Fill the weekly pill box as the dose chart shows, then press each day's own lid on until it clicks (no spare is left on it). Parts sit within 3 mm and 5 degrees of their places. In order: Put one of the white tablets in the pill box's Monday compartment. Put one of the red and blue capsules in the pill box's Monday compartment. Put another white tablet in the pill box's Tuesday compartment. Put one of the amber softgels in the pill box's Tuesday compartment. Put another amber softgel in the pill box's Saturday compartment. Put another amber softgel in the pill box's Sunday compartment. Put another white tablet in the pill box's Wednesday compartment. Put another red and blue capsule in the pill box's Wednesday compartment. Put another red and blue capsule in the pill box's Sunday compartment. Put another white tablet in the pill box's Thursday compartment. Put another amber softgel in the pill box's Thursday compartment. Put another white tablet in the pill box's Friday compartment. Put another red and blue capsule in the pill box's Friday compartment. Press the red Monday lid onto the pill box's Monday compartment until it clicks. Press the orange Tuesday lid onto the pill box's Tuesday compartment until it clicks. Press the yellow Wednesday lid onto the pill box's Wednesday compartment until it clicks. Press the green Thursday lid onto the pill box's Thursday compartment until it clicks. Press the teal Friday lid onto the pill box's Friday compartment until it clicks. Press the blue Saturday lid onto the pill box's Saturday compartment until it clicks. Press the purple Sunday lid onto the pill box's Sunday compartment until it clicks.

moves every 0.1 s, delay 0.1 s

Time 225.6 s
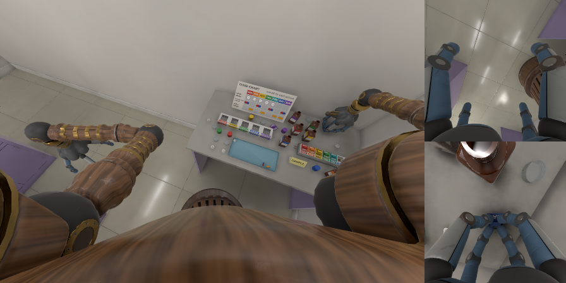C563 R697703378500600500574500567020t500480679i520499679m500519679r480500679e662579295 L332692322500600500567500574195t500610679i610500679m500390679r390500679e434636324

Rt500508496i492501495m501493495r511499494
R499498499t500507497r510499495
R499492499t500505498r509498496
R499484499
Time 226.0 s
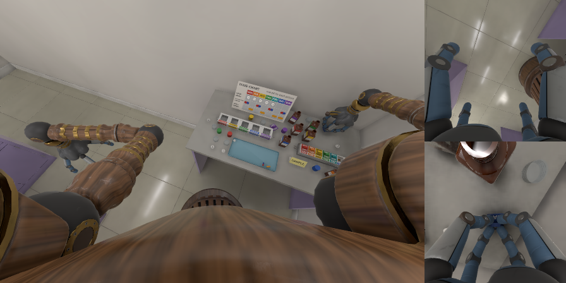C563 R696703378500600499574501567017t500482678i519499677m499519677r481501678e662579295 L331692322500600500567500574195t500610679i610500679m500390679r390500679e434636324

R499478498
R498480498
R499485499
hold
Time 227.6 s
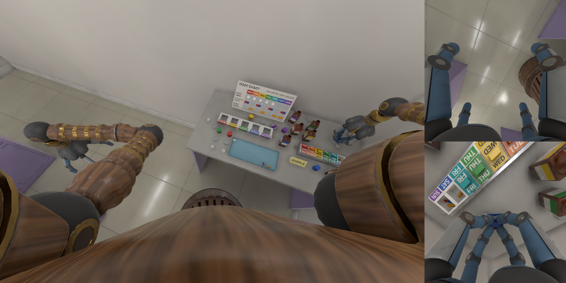C563 R695690349500600500519500598018t500481678i519499677m499519677r482501678e671562268 L331692322500600500567500574195t500610679i610500679m500390679r390500679e433637324

R497501446499467501500e502495458
R498502451499470501500e500495462
R498505463499477501500e499499473
R498506476500485500500
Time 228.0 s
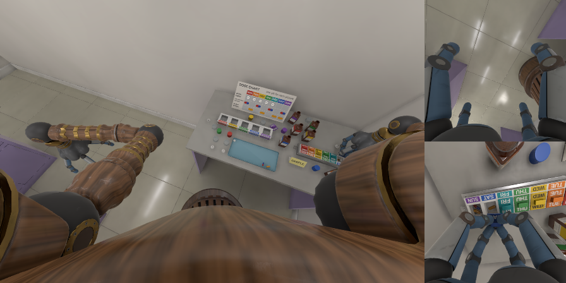C563 R695692327500600500472500596018t500481678i519499677m499519677r482501678e672558248 L331693322500600500567500574195t500610679i610500679m500390679r390500679e434636324

R499507488500492500500
R499506495
R499505499t500506497m503494497r509495495
R499504500499501500500
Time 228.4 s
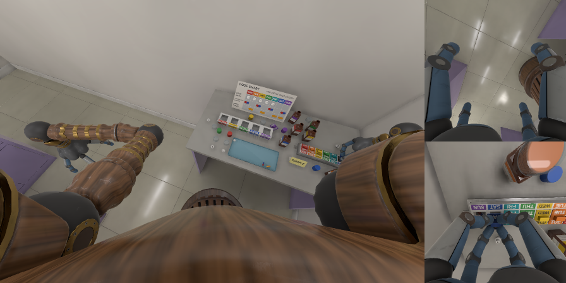C563 R695694323500600500461500592018t500482678i519499677m499519677r482501678e672559243 L331692322500600500567500574195t500610679i610500679m500390679r390500679e434636324

R499502499
R499501499
hold
hold
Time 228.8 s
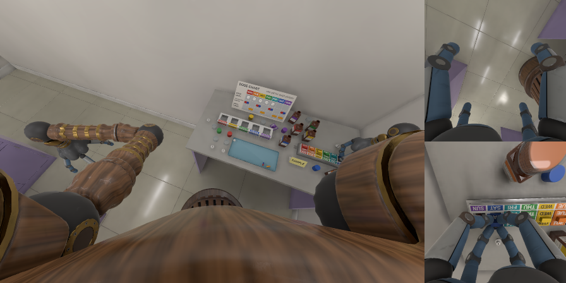C563 R695695323500600499462501593018t500482678i519499677m500519677r482500678e672560244 L331692322500600500567500574195t500610679i610500679m500390679r390500679e433636324

hold
R499502499501499500500
R499505498501498500500
R499506498
R500505499
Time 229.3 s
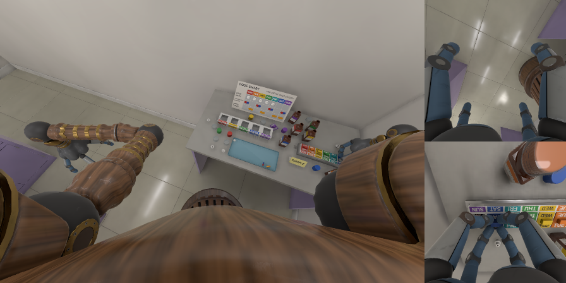C563 R695697322500600500461500592018t500482678i519499677m500519677r482500678e672562243 L331692322500600500567500574195t500610679i610500679m500390679r390500679e434636324

R500507499
R499510499
R499514499e500508507
R499517499500500500500t500505498i492500496m500492496r509499496
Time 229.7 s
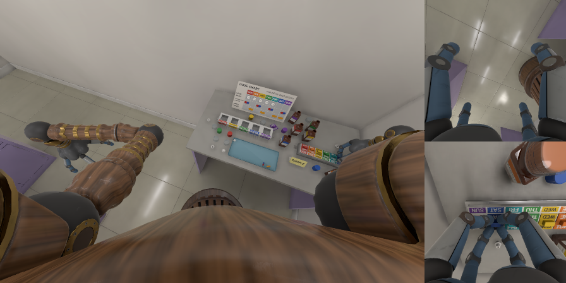C563 R696699323500600500461500592017t500482677i519500677m500519677r482501677e673564244 L332693322500600500567500574195t500610679i610500679m500390679r390500679e435636325

R499518499
R499517499
R499512499
R499505499
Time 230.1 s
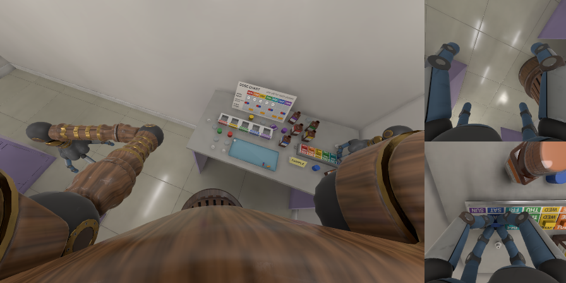C563 R696699323501600499461501592017t500482677i519500677m500518677r482501677e674564246 L332694323500600500567500574195t500610679i610500679m500390679r390500679e435636325

R499499499
R499495499
R499494499
hold
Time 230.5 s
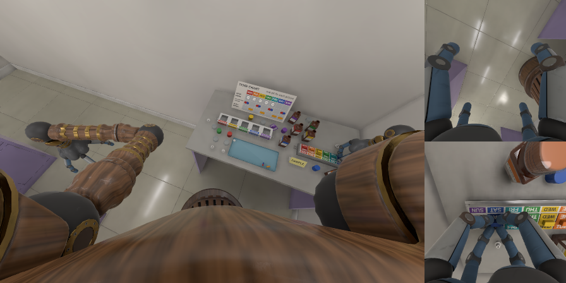C563 R695699322500600499461501592017t500482678i518498677m499518677r482502678e672563244 L331692322500600500567500574195t500610679i610500679m500390679r390500679e433636324

Ri494502497m502493497
hold
hold
hold
Rt500503498i497503499m502497498r506497497
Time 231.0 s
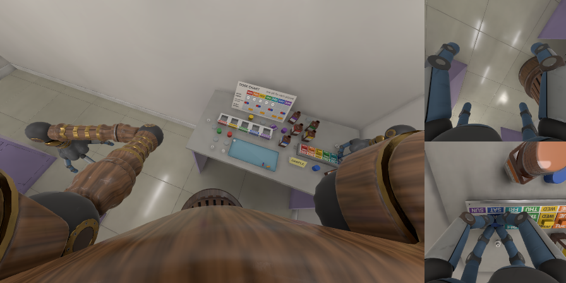C563 R695698322500600500461500592016t500482678i518498677m499518677r482502678e672562244 L331693322500600500567500574195t500610679i610500679m500390679r390500679e434636324

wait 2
R499500499
R499502499t500503499i498502499m502497499r505497498
R499502499t500501500i499501500m501499500r502499500
Rt500499500i501500500m500501500r499500500
Ri502500500m500501500
